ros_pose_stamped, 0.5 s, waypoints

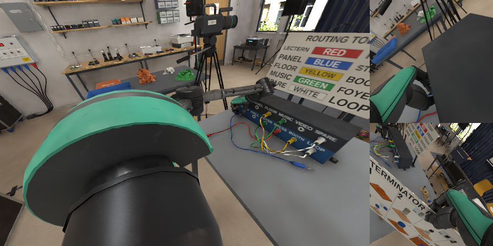R 583 -330 372, -6 0 -100, 71 70 -5, 0, tips 16 40 125, 22 52 126, 5 51 123, -12 49 122, -27 49 108. L 544 534 46, 4 1 -100, 19 -98 0, 14, tips 13 -32 125, 24 -60 125, 5 -60 125, -10 -43 55, -22 -42 51. Base. Head 69 37. Camera 74 81 479, 23 74 -63, 93 -36 -9
right_pose: {position: {x: 0.5830, y: -0.3299, z: 0.3718}, orientation: {x: -0.386, y: -0.922, z: 0.012, w: 0.030}}
right_gripper: {position: 0.0000}
right_thumb: {thumb_x: 0.0162, thumb_y: 0.0400, thumb_z: 0.1248}
right_index: {index_x: 0.0223, index_y: 0.0525, index_z: 0.1261}
right_middle: {middle_x: 0.0048, middle_y: 0.0511, middle_z: 0.1230}
right_ring: {ring_x: -0.0116, ring_y: 0.0485, ring_z: 0.1218}
right_little: {little_x: -0.0272, little_y: 0.0495, little_z: 0.1083}
left_pose: {position: {x: 0.5439, y: 0.5335, z: 0.0460}, orientation: {x: -0.995, y: -0.096, z: -0.021, w: 0.004}}
left_gripper: {position: 0.0136}
left_thumb: {thumb_x: 0.0133, thumb_y: -0.0319, thumb_z: 0.1247}
left_index: {index_x: 0.0238, index_y: -0.0604, index_z: 0.1254}
left_middle: {middle_x: 0.0053, middle_y: -0.0605, middle_z: 0.1251}
left_ring: {ring_x: -0.0100, ring_y: -0.0434, ring_z: 0.0555}
left_little: {little_x: -0.0217, little_y: -0.0415, little_z: 0.0507}
base: {forward: 0.0000, left: 0.0000, turn_left: 0.000}
head: {pan: 1.204, tilt: 0.652}

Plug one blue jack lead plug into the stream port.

right_pose: {position: {x: 0.5815, y: -0.3304, z: 0.3735}, orientation: {x: -0.385, y: -0.922, z: 0.014, w: 0.030}}
right_thumb: {thumb_x: 0.0178, thumb_y: 0.0730, thumb_z: 0.1087}
right_index: {index_x: 0.0183, index_y: 0.0286, index_z: 0.1130}
right_middle: {middle_x: 0.0049, middle_y: 0.0451, middle_z: 0.1196}
right_ring: {ring_x: -0.0110, ring_y: 0.0418, ring_z: 0.1182}
left_pose: {position: {x: 0.5228, y: 0.5318, z: 0.0469}, orientation: {x: -0.994, y: -0.107, z: -0.022, w: 0.004}}
left_gripper: {position: 0.0224}
left_thumb: {thumb_x: 0.0138, thumb_y: -0.0283, thumb_z: 0.1247}
left_index: {index_x: 0.0238, index_y: -0.0655, index_z: 0.1254}
left_middle: {middle_x: 0.0058, middle_y: -0.0651, middle_z: 0.1251}
left_ring: {ring_x: -0.0099, ring_y: -0.0411, ring_z: 0.0629}
left_little: {little_x: -0.0214, little_y: -0.0398, little_z: 0.0564}
base: {forward: -0.0005, left: 0.0000, turn_left: 0.001}
head: {pan: 1.203, tilt: 0.651}
